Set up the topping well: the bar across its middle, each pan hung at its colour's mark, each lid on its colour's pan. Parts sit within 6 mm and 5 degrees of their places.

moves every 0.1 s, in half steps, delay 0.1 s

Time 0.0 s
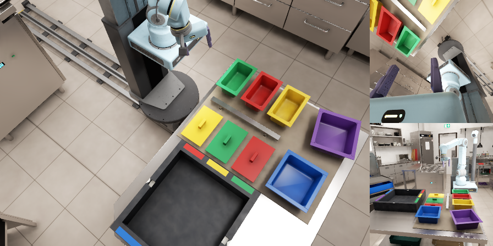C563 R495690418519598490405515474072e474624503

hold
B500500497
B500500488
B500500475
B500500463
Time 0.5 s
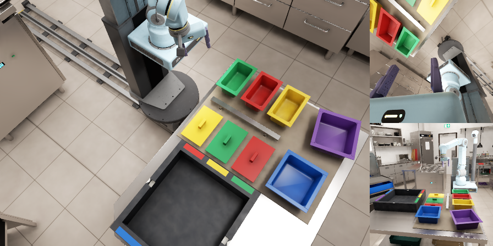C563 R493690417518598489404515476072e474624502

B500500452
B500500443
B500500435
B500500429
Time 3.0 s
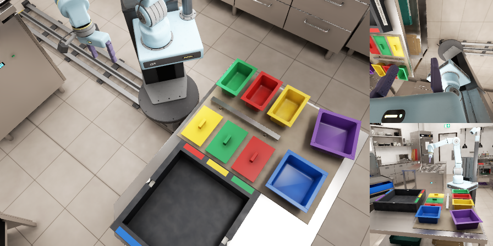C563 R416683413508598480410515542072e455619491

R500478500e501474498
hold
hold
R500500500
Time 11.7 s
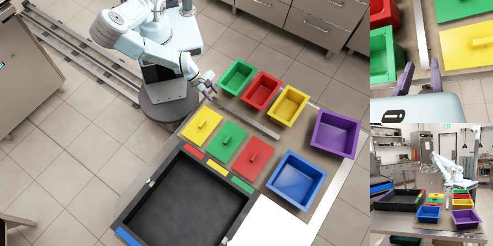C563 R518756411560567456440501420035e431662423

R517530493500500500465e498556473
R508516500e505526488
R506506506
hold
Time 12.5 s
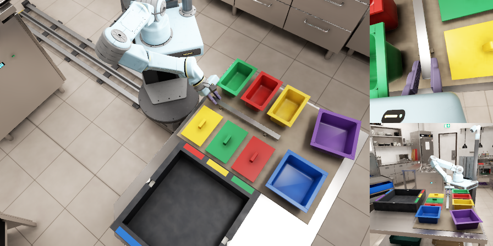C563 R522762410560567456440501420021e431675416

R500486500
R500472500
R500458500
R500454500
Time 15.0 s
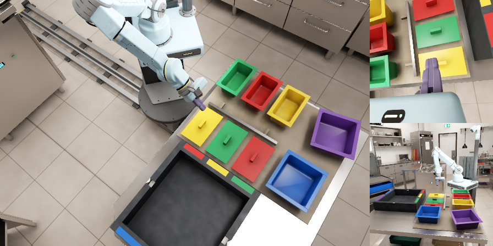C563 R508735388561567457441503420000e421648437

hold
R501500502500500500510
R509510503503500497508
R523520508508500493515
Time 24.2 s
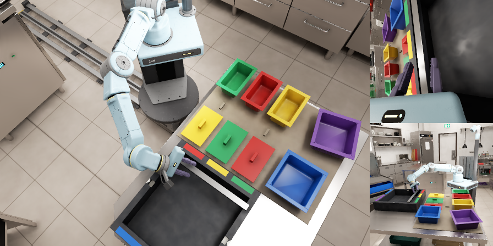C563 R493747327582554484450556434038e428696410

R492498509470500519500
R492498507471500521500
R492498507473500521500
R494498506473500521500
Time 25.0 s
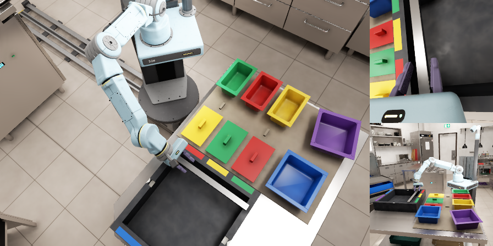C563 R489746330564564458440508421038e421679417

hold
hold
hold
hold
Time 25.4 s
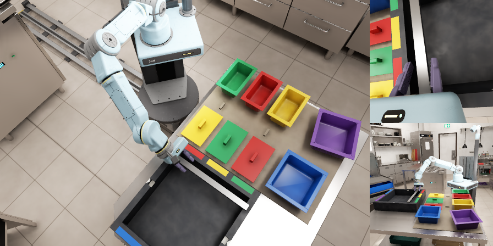C563 R489746330562563454439502421038e421678418

hold
R504500505501498502494
R507500510499498502462
R507498508
R503500503
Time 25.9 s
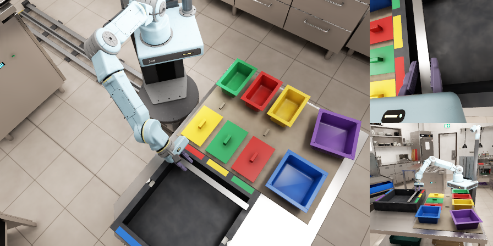C563 R490746332562564454440501420021e422676418

hold
hold
R498484499
R493470492502500499500
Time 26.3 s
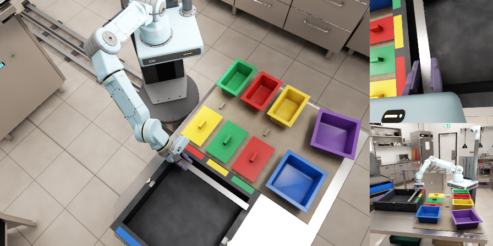C563 R490746332562564454440501420021e422676418

R485464477503500497500
R474466464
R465466452503502495500
R458466446505502494500e502536485
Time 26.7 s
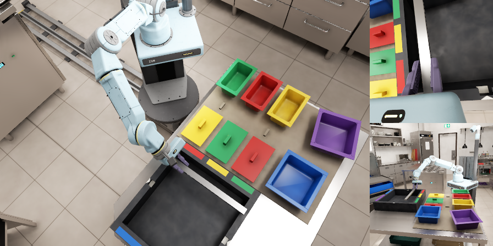C563 R486738326562564456440503420021e423675418

R457484442505500494500
R458500446505500494500
R471504459503502495500
R479504473501502498500
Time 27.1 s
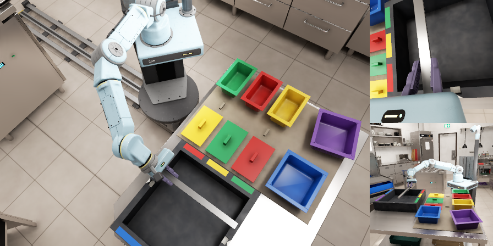C563 R477736314565564459440509420021e425685414

R490502486
R496502493
hold
R500500500499500498500
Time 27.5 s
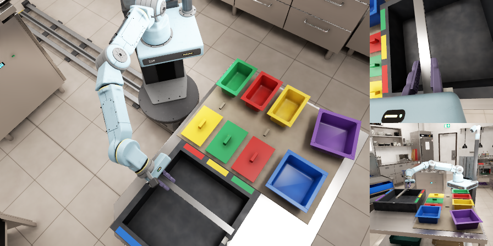C563 R475737312565564459440510421021e428690412

hold
R500498500
hold
hold
R496504493494500502500
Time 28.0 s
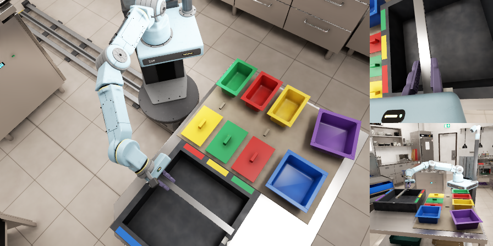C563 R475737312565564459440510421021e428690412

R492510488489500505500
R488514483485500507500
R487516479483500507500
R485518477484500509500
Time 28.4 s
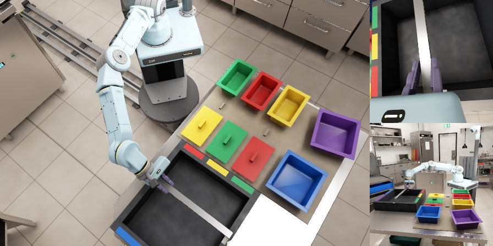C563 R474739309562563453439501420021e427692412

R487518479484500509500
R492520486489500505500
R496524493494500502500
R499520496496500499500
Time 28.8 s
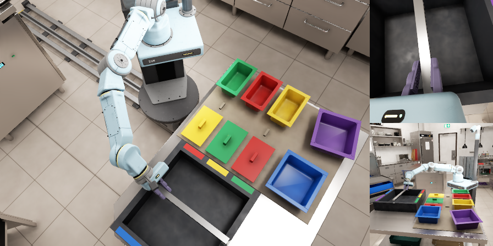C563 R471744305559562448440490421021e428696411

R500510500
R501504504
R502502506499502498500
R502502506499504498500
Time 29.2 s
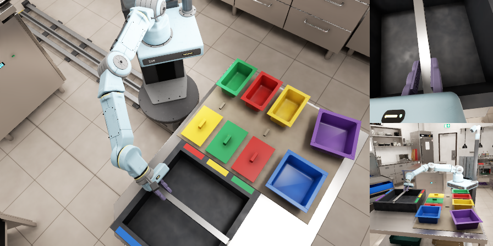C563 R471746305558561447440489421021e427697410

R502500506
R497500505
R494500506502500501500
R495500504
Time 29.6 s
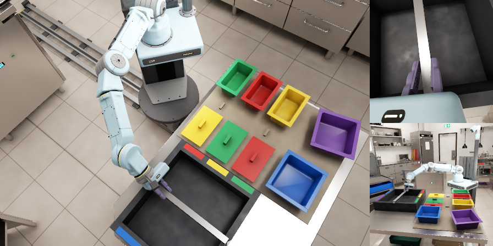C563 R471746306558561446439489422021e425696411

R498500501501500502500
R500502500501498502500
R501500502500496500500
R501500502499494498500
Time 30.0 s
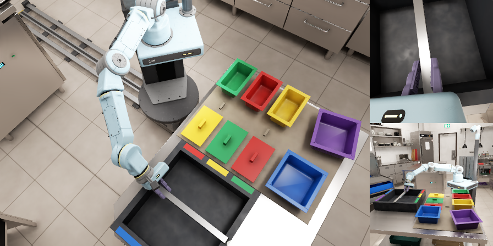C563 R471747306557563447439489421021e426696411

R503500503
R502504501503496497500
R501506502507498496500
R502510499512498492500
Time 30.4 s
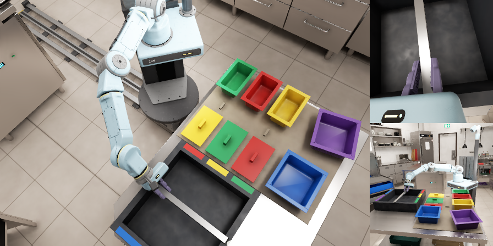C563 R471747306559563449440491420021e426697411

R499512498515500489500
R501510498510502493500
hold
R500500500500500500500
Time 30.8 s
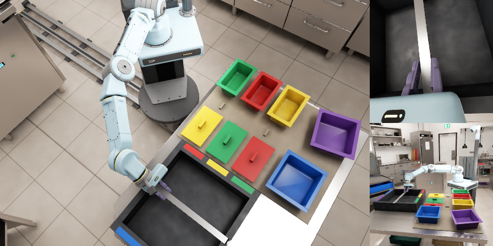C563 R471749306562563454440501420021e429702409

hold
hold
R500502500502500501511
hold
R500500500500500500500
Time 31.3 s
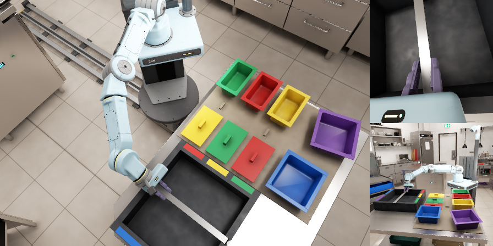C563 R471749306562563454440502420021e430702409

hold
hold
hold
R497482497
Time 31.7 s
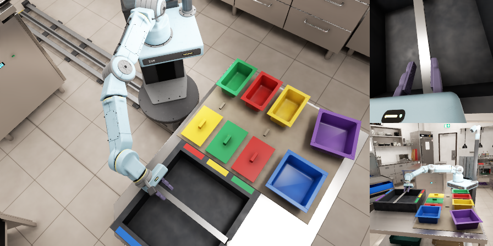C563 R471749306562563454440502420032e430702409

R496464495
R500450506
R506446521501502502500
R510450539501504502500
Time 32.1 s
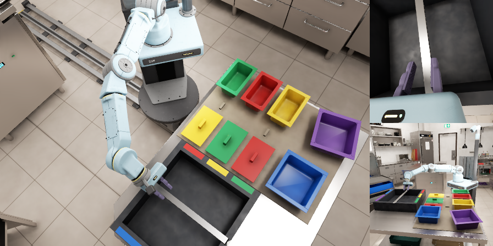C563 R471743306562564454440502420032e430699410

R516462552502504499500
R519468561502506499500
R524464572502506501500
R525458582501508502500
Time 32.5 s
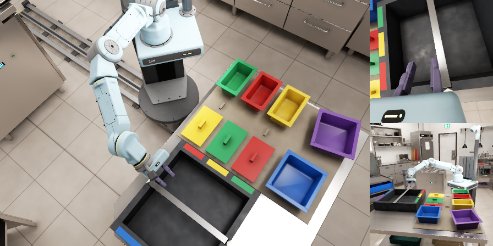C563 R474733316560564452437502423032e421681417

R527456588501508502500
R529456589502506501500
R532454593502506501500
R530452593502508501500
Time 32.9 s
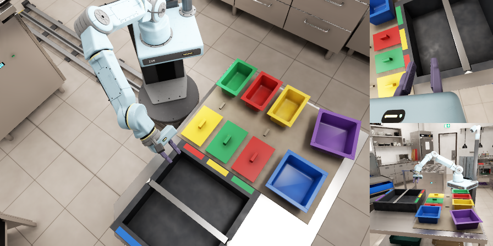C563 R480724335556565449433501426032e418660429

R530452593502508501500
R530452591502508501500
R530452591502508501500
R532452591502508501500
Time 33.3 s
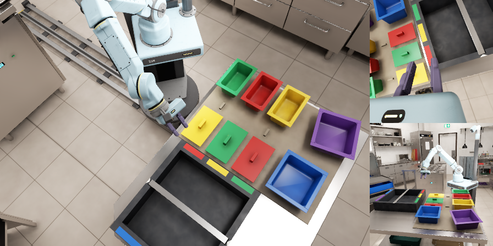C563 R486714355552567447428501430032e422641444

R532452591501508502500
R532452591501508502500
R532452593502508501500
R530452591502508501500
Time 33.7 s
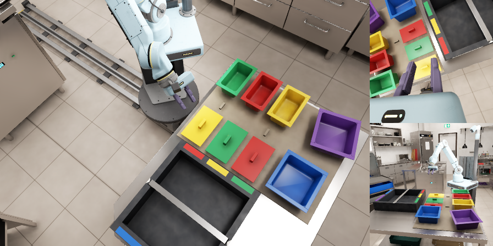C563 R493703375548568444424501435032e431625462

R530450593501506502500
R530454587501506502500
R521474554
R510490526502502499500
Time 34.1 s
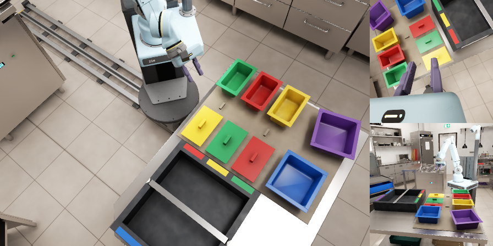C563 R499693395544569442420500439032e441615484

R503496511
R506494513
R506494513
R506494513
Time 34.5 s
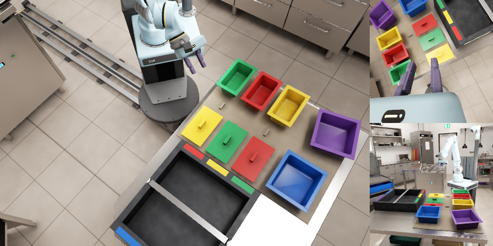C563 R501691399543569442420501440032e444614490

R506494513500502500500
R507494515
R506494513e517494520
R504496513
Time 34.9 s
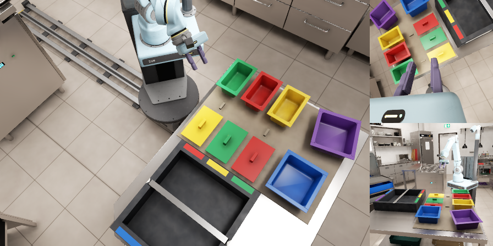C563 R502690402543569442419500441032e446613493

R507496515
R504496513
R506494513500502500500
R510498518
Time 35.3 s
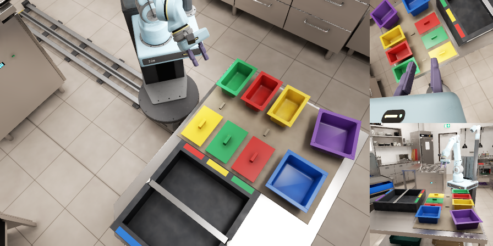C563 R503689405543569442419500441032e448613497

R513500523
R514500527
R517500528
R518500530
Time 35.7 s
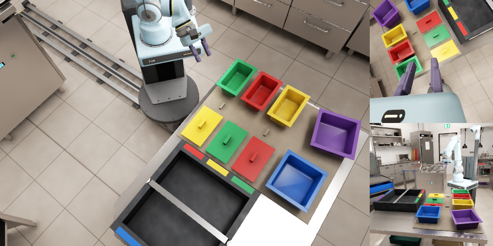C563 R505689410542569441419500442032e448612500

R518500530
R518500530
R521504529500498500500
R523510528
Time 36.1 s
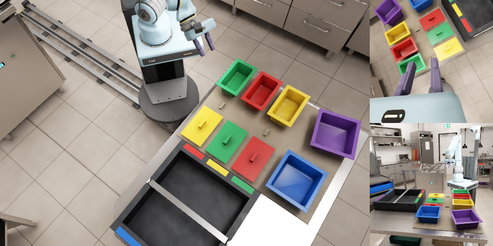C563 R509689416542569441419500442032e448612504

R523514527500496500500
R523514527
R523514528
R523516528502498499500
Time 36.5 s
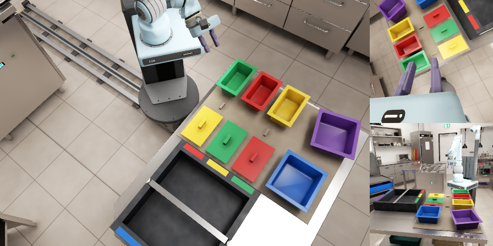C563 R514691422543569442420500440032e452612507

R527522527499496498500
R528526523499494498500
R527526521500494500500
R527526521500494500500
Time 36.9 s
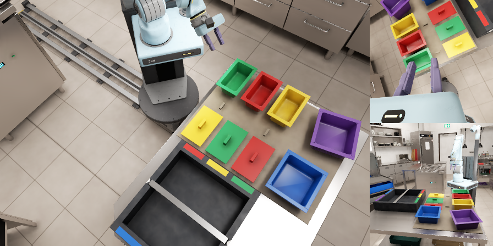C563 R519696428546569444422501438032e455612506

R527528521498496499500
R537542524498494499500
R545556530499492498500e518506436
R552564532499488498500
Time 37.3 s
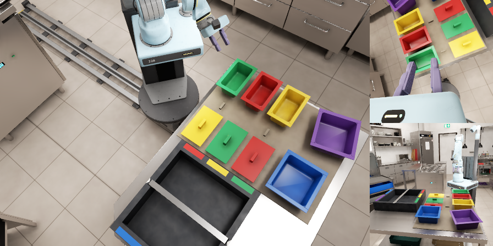C563 R525702432548568444424500435032e458612502

R561580542499486496500
R570592546497484497500
R568588544498484499500
R563580542498486499500
